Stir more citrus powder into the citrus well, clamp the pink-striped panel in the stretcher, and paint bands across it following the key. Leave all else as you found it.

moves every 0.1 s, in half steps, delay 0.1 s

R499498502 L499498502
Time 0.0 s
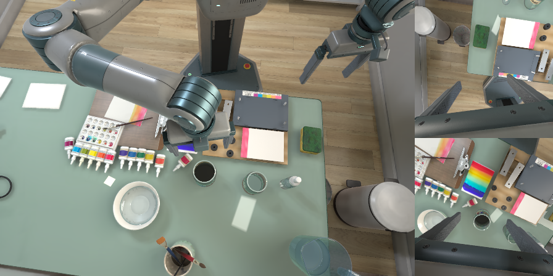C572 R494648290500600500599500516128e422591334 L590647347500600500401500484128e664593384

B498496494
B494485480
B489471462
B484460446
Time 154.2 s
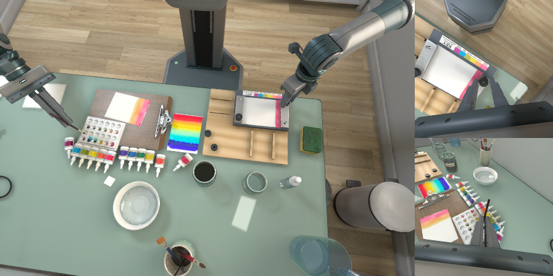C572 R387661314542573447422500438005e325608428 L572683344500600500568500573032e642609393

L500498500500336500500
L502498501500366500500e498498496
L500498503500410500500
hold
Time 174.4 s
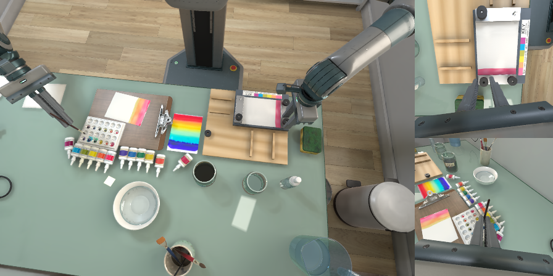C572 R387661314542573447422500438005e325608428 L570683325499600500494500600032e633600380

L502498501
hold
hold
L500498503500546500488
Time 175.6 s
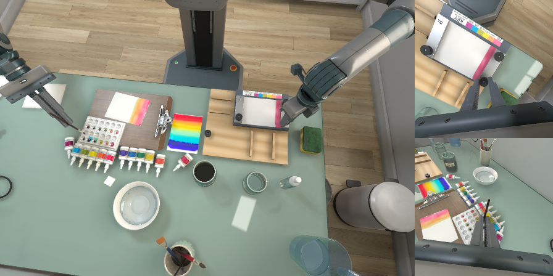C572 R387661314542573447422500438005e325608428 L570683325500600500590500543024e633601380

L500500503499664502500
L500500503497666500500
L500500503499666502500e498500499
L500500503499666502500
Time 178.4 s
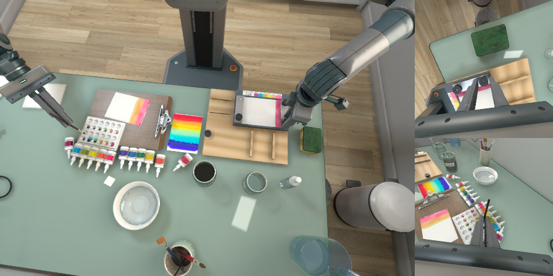C572 R387661314542573447422500438005e325609428 L570683325500600500482500402032e634602380

L500498500500334500500
L499498502500334500500
L502498501502336501500e497494497
L502498501502336501500
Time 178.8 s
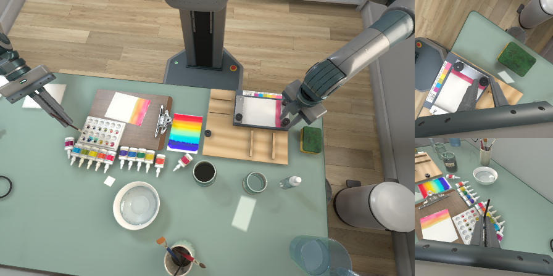C572 R387661314542573447422500438005e325609428 L570683325500600500563500422032e633602380

L502498501500336500500
L500498503500336500500
L499500502500336500500e495498493
L500498503500336500500
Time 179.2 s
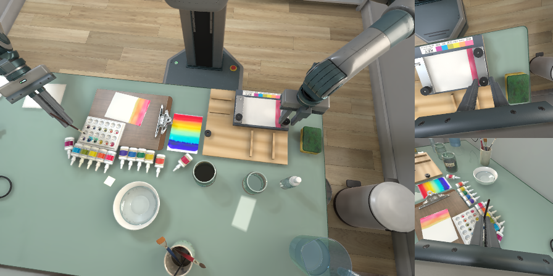C572 R387661314542573447422500438005e325609428 L570683325499600500600501506032e634602380

L500500503502336501500
L500500503500334500500e495498493
L502498501500334500500
L500498500501334498500e495494493
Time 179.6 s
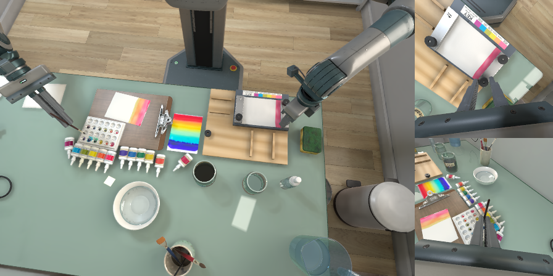C572 R387661314542573447422500438005e325608428 L570683325499600500569501572032e634602380

L500498500502336501500
L500498500502366501500
L502498501500412500500
L500498503
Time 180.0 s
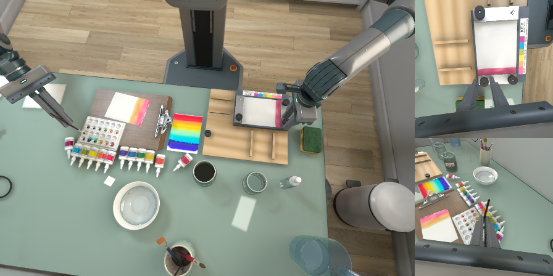C572 R387661314542573447422500438005e325608428 L570683324499600500496500600032e634601380

L500498503500482500500
hold
hold
hold
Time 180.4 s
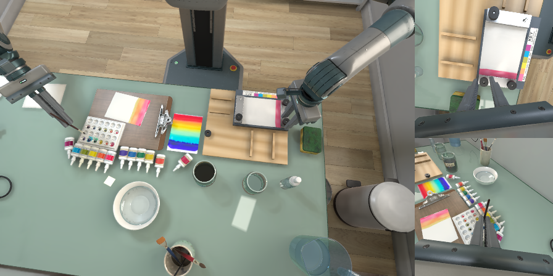C572 R387661314542573447422500438005e325608428 L570683325499600500484500599032e634601380

L502498501500508500488e495492496
L500498503500548500500e495492496
L502498501500594500500
L502498501498632499500
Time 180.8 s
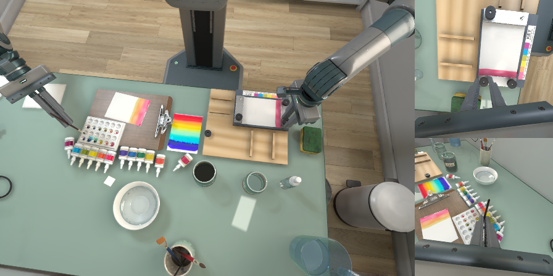C572 R387661314542573447422500438005e325608428 L570683325499600500501500600025e633601380

L502498501498652499494
L502498501497660500500e497500497
L502498501497664500500
L500498500499664502500
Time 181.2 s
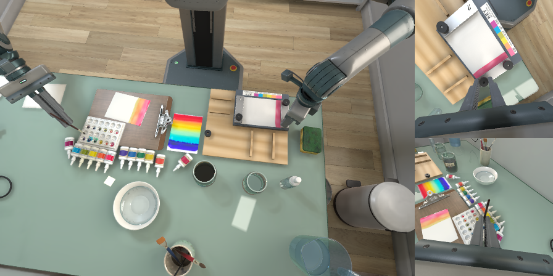C572 R387661314542573447422500438005e325609428 L570683325500600500572500569024e633601380

L500498500499664502500
L500498500499664502500e498506496
L500500500499664502500
L500500500499666502500e500498500
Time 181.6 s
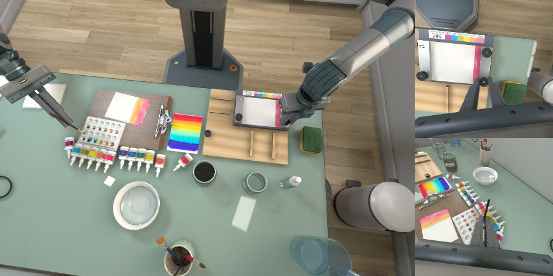C572 R387661314542573446422500438005e325609428 L570683325500600501600500502024e633602380

L500500500499666502500
L499500502499666502500
L499498502499664502500e502500501
L499498502499664502500
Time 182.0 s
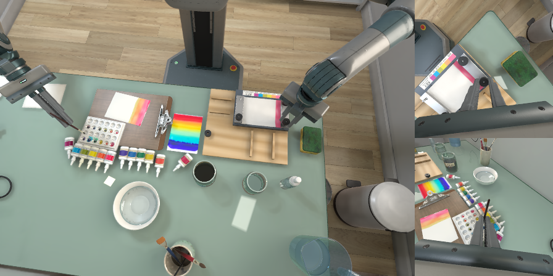C572 R387661314542573446422500438005e325609428 L570683325500600500567500426024e633602380

L499498502499664502500
L499498502499664502500
L499498502499666502500e498504496
L499498502499666502500
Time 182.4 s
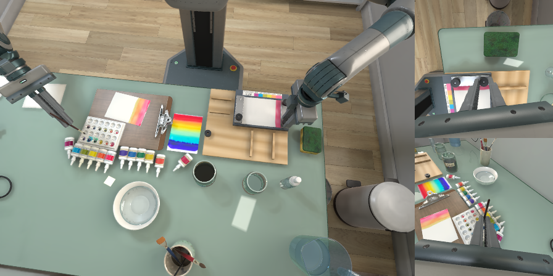C572 R387661314542573447422500438005e325609428 L570683325500600500478500403024e634603380

L499498502499666502500
L500498503499664502500e498500499
L500498503499664502500
L500498503499664502500
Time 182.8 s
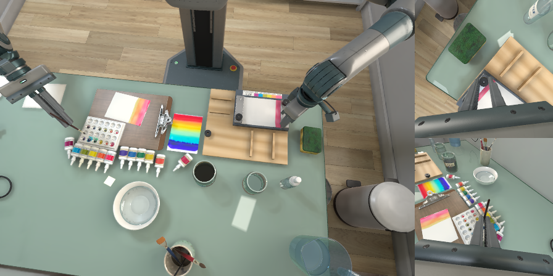C572 R387661314542573447422500438005e325608428 L570683324500600500417500444024e634603380

L500498503499664502500e500500500
L500498503499658502500
L500498503499588502500
L500498503500496500510
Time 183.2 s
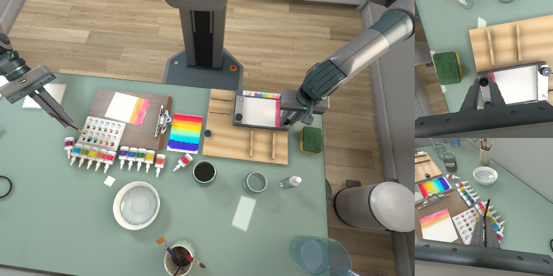C572 R387661314542573447422500438005e325608428 L570683324500600500404500529024e634603380

L500498503500412500507e497498497
L499498502500364500500
L500498500500346500500
L500498500502340501500e495498493
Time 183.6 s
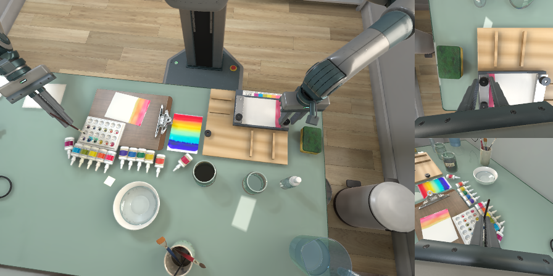C572 R387661314542573446422500438005e325609428 L570683325500600500403500478031e634603380

L502498501502336501500
L500500503502336501500
L500500503500336500500e498494499
L500498503500336500500
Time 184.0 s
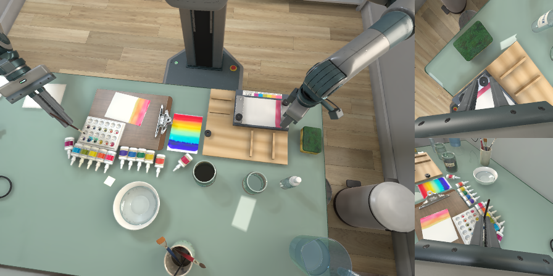C572 R387661314542573447422500438005e325608428 L570683325499600500452500412031e634603380

L500498500500336500500
L502498501500334500500e497494497
L502498501502334501500
L500498503502334501500
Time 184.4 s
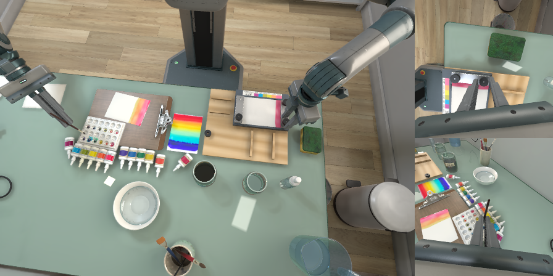C572 R387661314542573447422500438005e325609428 L570683325500600500524500403031e634602380

L499498502500336500500
L500498503500336500500e495494496
L500498503500336500500
L502498501500336500500
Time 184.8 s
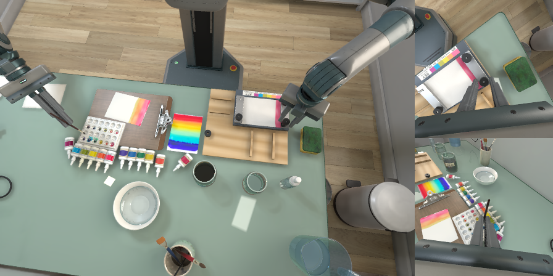C572 R387661314542573447422500438005e325609428 L570683325500600500589500455031e634602380

L502498501502336501500
L500498500502336501500e495498493
L499500502502334501500
L499498502501334498500
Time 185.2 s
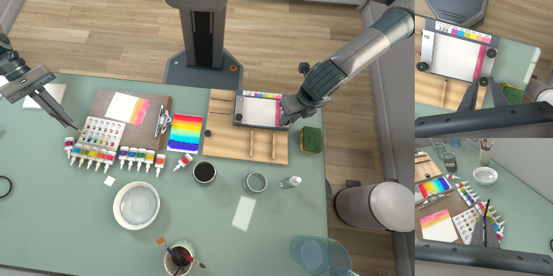C572 R387661314542573447422500438005e325608428 L570683324499600500588501547031e634602380

L500500503501334498500e495496493
L502498501501336498500
L502498501500336500500e497492497
L502498501500366500500
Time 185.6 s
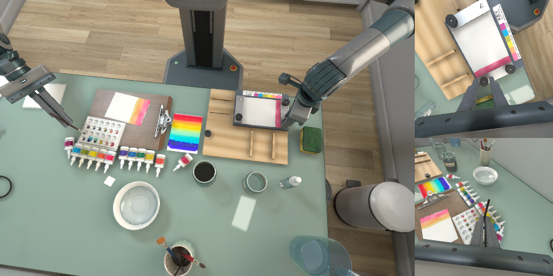C572 R387661314542573447422500438005e325608428 L570683325500600500533500595031e633601380

L500498503500410500500
hold
hold
hold
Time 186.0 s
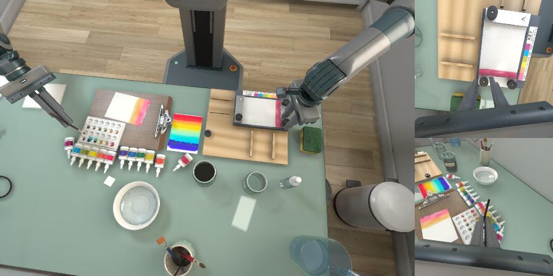C572 R387661314542573447422500438005e325608428 L570683325500600500485500599031e633601380

hold
hold
L502498501500508500488
L502498501500548500500
L502498501500594500500
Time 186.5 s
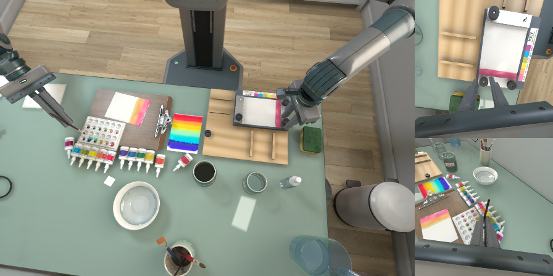C572 R387661314542573447422500438005e325608428 L570683325500600500484500599026e633601380

L500498500500632500500e498504496
L500498500499652502500
L500498500499660502494e498496499
L500498500499664502500
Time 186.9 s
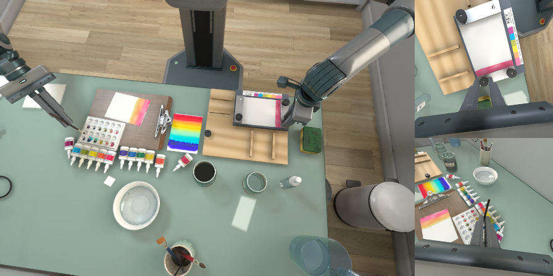C572 R387661314542573446422500438005e325608428 L570683325500600500547500588025e633601380

L500498500497664500500
L500498500497666500500
L500500500497666500500e500500500
L500500500499666502500
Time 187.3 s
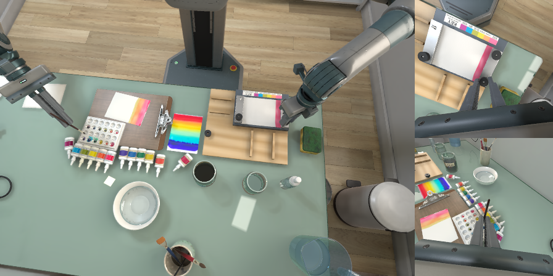C572 R387661314542573447422500438005e325608428 L570683325500600501597500523025e633602380

L500500500499664502500
L500500500499664502500
L500500500499664502500e500506497
L499500502499664502500
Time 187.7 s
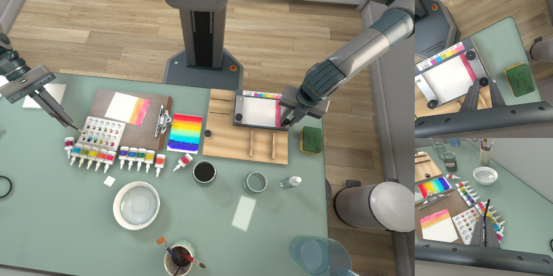C572 R387661314542573446422500438005e325609428 L570683325500600500587500450025e633602380

L499498502499664502500e502498501
L500498503499664502500
L500498503499666502500
L500498503499666502500e500500500
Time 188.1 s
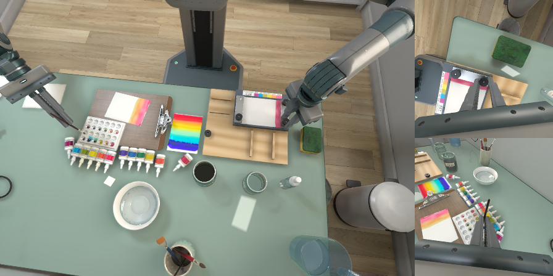C572 R387661314542573447422500438005e325609428 L570683325500600500510500400025e634602380

L500498503500666500500
L499498502500664500500
L499498502498664499500
L499498502499664502500e497504495
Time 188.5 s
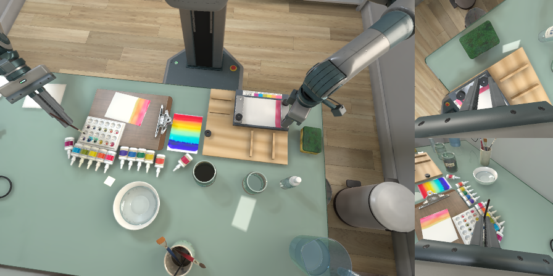C572 R387661314542573447422500438005e325608428 L570683325500600500431500428025e634603380

L500498503499666502500
L500498503499666502500
L500498503499660502500e498500499
L500498503499588502500
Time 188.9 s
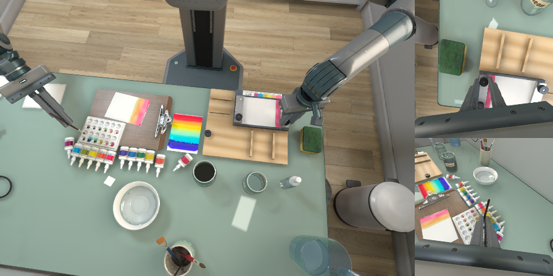C572 R387661314542573447422500438005e325608428 L570683325500600500400500505025e634603380

L500498503500494500510
L500498503500412500507
L499498502500364500500e498494499
L500498500500346500500
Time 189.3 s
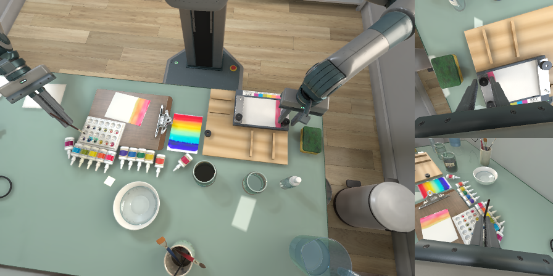C572 R387661314542573447422500438005e325608428 L570683325500600500401500516032e634603380

L500498500500338500500
L502498501502336501500
L502498501500336500500e498500496
L502500501500336500500
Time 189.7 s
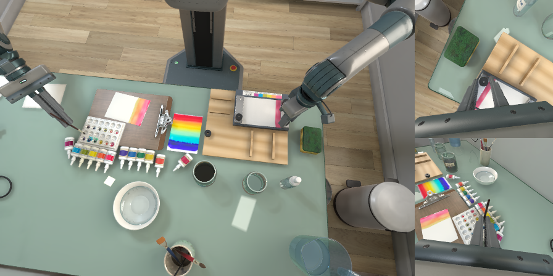C572 R387661314542573447422500438005e325609428 L570683324500600500427500432032e634603380

L500500503500336500500e498492499
L500500503500334500500
L500498503500334500500
L500496500500334500500
